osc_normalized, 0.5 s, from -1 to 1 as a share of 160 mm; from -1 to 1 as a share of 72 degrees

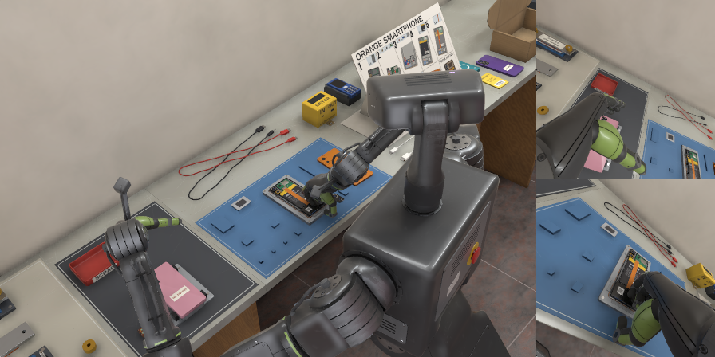R 384 -216 13, -5 2 -100, 98 -21 -5, 22, tips 17 21 106, 17 72 106, 6 43 74, -10 40 66, -21 39 59. L 540 192 229, 3 -83 -56, -88 -29 38, 96, tips 15 12 123, 21 -106 124, 4 -106 125, -13 -107 122, -28 -104 102. Base. Camera -269 730 1148, 49 -57 -66, -80 -60 -8

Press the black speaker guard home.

[0.026, -0.008, 0.142, 0.000, 0.000, 0.000, 0.51, 0.000, 0.000, 0.000, -0.001, 0.001, 0.009, 0.000, 0.000, 0.000, 0.000, 0.000, 0.000, 0.000, 0.000, 0.000, 0.006, 0.000, -0.003, 0.000, 0.000, 0.000, -1.00, 0.000, 0.000, 0.000, 0.000, 0.000, 0.000, 0.000, 0.000, 0.000, 0.000, 0.000, 0.000, 0.000, 0.000, 0.000, 0.000, 0.000, 0.000]
